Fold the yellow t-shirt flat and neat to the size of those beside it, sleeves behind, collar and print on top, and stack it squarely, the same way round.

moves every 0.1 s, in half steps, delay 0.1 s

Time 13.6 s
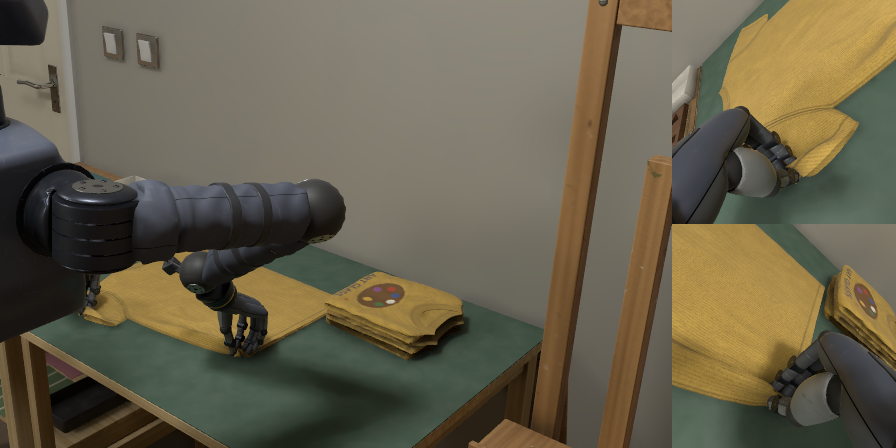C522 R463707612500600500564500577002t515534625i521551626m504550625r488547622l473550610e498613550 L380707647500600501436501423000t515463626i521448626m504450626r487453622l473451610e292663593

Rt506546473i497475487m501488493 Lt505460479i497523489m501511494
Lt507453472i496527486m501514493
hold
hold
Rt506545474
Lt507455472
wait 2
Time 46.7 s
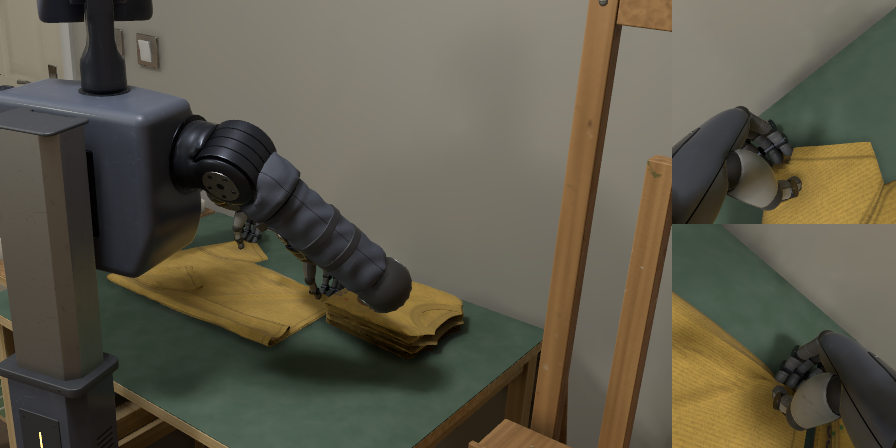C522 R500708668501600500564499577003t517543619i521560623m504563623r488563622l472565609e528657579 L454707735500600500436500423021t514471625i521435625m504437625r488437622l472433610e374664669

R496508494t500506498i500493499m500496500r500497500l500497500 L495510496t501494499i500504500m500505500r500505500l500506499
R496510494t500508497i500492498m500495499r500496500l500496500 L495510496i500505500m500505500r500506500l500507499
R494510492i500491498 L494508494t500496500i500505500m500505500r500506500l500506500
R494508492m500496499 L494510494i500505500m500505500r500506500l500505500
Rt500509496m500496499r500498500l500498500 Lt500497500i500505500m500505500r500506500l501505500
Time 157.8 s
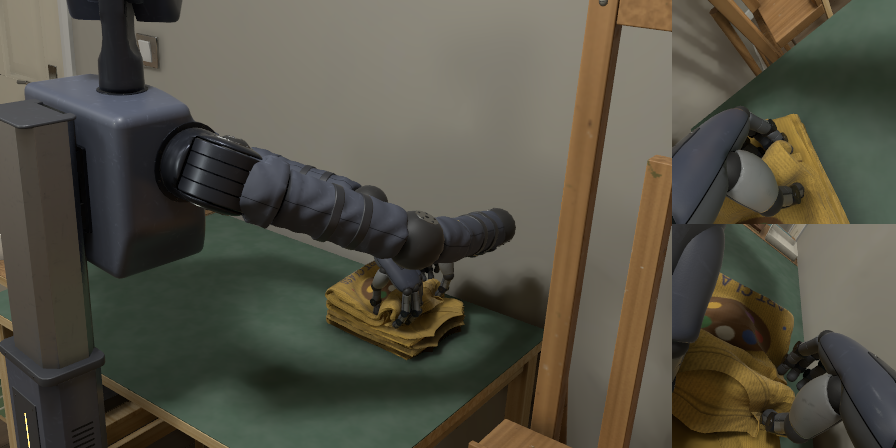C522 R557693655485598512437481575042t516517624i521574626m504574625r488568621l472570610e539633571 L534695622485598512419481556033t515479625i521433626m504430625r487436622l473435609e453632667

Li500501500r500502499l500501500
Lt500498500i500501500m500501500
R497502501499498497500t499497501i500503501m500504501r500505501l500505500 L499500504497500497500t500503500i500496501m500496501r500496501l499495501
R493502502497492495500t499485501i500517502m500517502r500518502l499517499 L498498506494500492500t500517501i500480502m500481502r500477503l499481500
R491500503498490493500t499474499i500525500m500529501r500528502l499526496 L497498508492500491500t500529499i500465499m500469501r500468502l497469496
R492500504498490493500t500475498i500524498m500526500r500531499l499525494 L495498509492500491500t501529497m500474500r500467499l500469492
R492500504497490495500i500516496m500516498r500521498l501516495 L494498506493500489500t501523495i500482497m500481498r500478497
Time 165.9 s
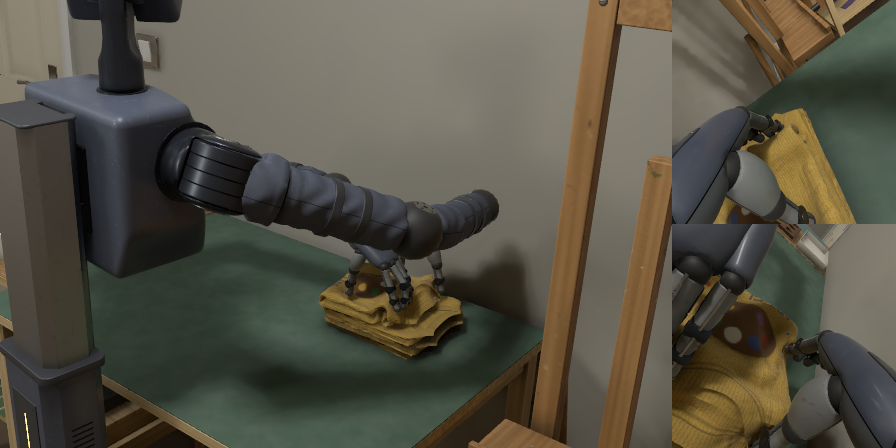C522 R551690658492599507424489564096t515487623i521604625m504606625r488607622l472604602e539630574 L527688629500600500418500558096t515511623i521396625m504393625r487393622l472396602e440635684

R503488499503502505500 L503488499510500509500
R502490501504504506500 L499490496509500511500
R502490501504504506500 L501492498509500511500
R500492500504502506500 L501492498510502509500
R500494500503502505500 L498494499508502509500
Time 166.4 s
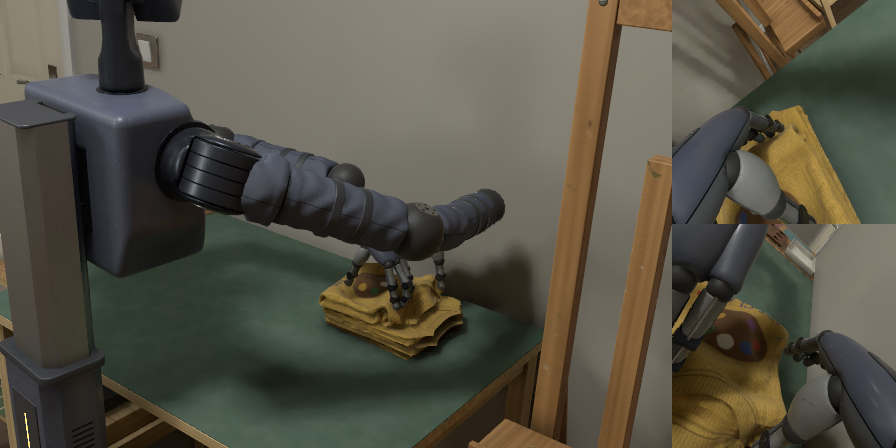C522 R551687658487599511427483566096t515487623i521606624m504606625r488607622l472604602e539630573 L527686629490599508419487557096t515512623i521396625m504393625r487393622l472396602e446629681

R499494502503504505500 L496494501506500508500
R496494505504504506500 L495496503506500508500
R494496504504504506500 L494496504508500507500
R496496505504502506500 L492496504508500507500
R496496505504502506500 L492496504506500508500
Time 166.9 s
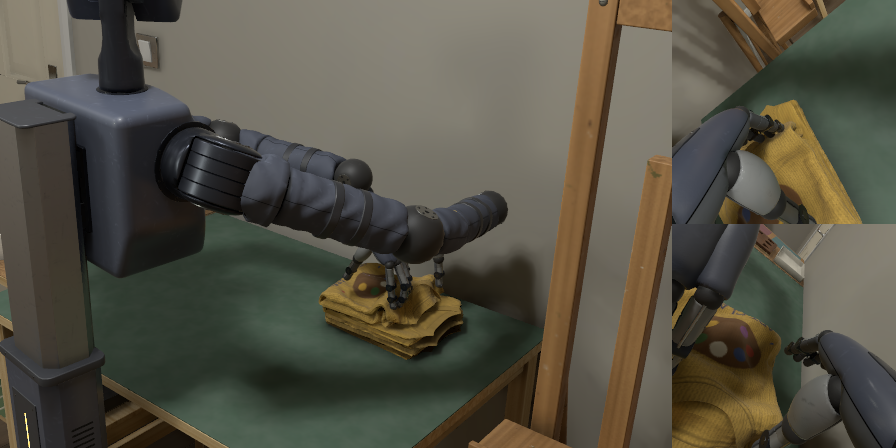C522 R551686659482597515430477567096t515487623i521606624m504606625r488607622l472604602e538631573 L525684630483597515421477557096t515512623i521396625m504393625r487393622l472396602e448626679

R494498504503504505500 L494498504506500508500
R494500504503502505500 L494500504506500506500
R497500503503500503500 L493502502504500506500
R497502503503500503500 L493502502503500505500
R495504503 L494504504503500503500
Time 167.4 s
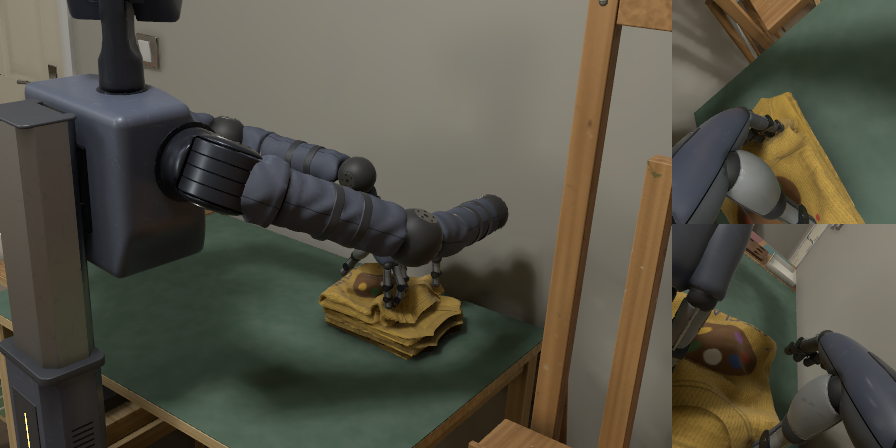C522 R549685660478596518432472567096t515487623i521606624m504606625r488607622l472604602e538633573 L523684631476595520423469555096t515512623i521396625m504393625r487393622l472396602e450625678

R495506503501500503500 L494506504503500503500
R497504503503500503500 L495506503503500503500
R497504503503500503500 L497506501503500503500
R499506502 L497508501503500503500
R500508500501500503500 L497508501
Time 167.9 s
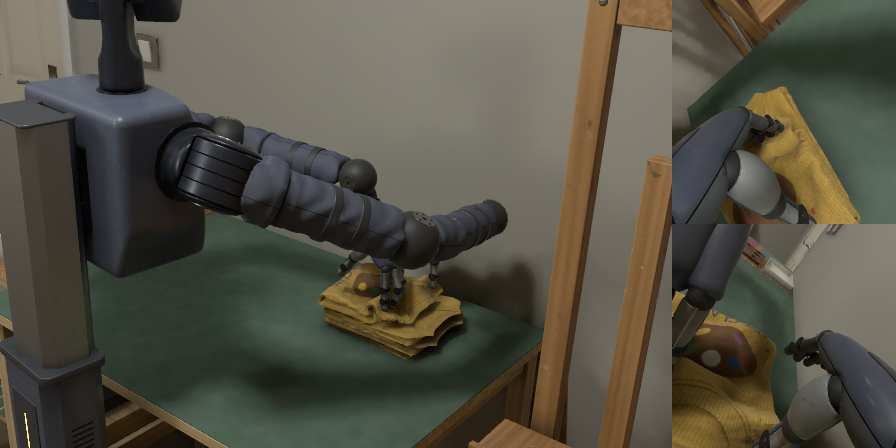C522 R548687661475595520433468567096t515487623i521606624m504606625r488607622l472604602e537634574 L522685632474594523424465554096t515512623i521396625m504393625r487393622l472396602e450625677

R500508500 L499510502501500503500
R500508500 L499512502i500498499
R500510500 L498512499i500497499m500501500
R498510499502500501500 L498512499502500501500r501500499
R500512500 L500514500
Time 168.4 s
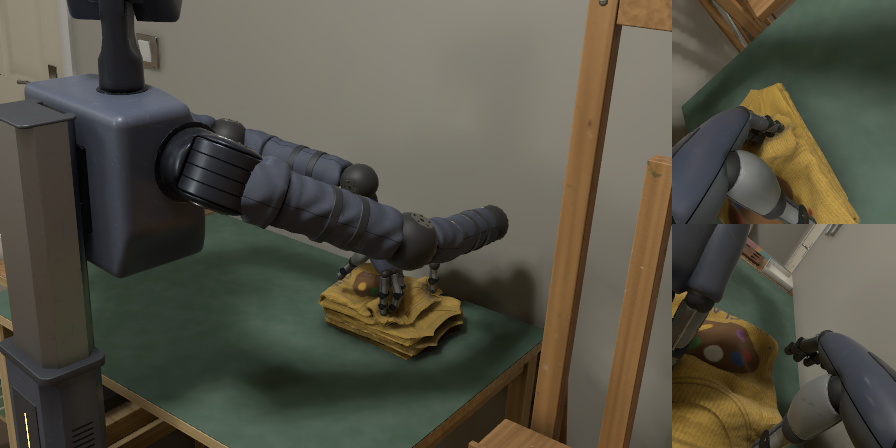C522 R548689661474594521433467567096t515487623i521606624m504606625r488607622l472604602e536635575 L522688632472593523424464554096t515512623i521395625m504394625r487393622l472396602e451626676

R503510499t500501500 L500512500501500503500i500498499
hold
Li500499500
L500502500r500500501
hold
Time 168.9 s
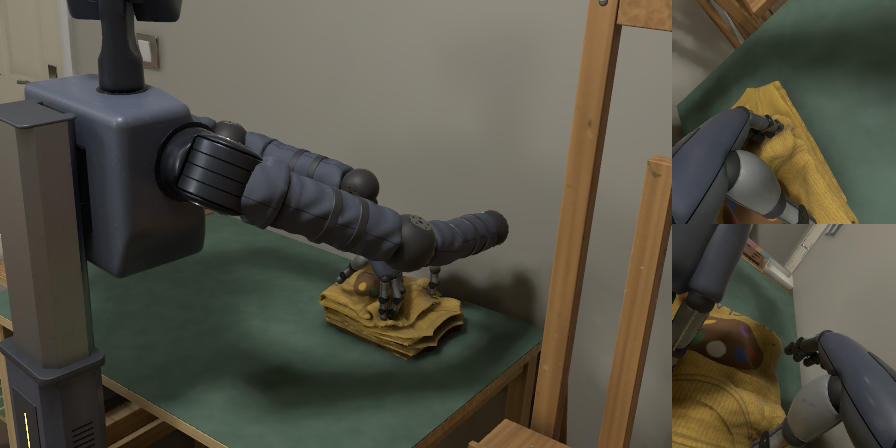C522 R549691661474594521433467566096t515488623i521606624m504606625r488607622l472604602e536636575 L522690632472593524424463554096t515512623i521394624m504394625r488393621l472396602e451627675

Lr499501501
Lm500499500
hold
Li500501500
hold
Rt500501500
hold
Rt500502500
R500502500t500503500 L500500500i499501501
